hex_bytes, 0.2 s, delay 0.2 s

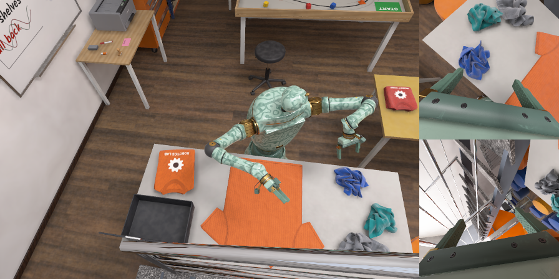R 263 1339 458, 62 9 -78, 32 88 35, 110. L 696 1472 777, 14 88 -45, -95 -1 -32, 110. Base. Camera 1766, -8 85 53, 100 9 0

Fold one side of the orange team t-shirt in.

AF77B67B3811B25BD6000800800800800800800000800800800
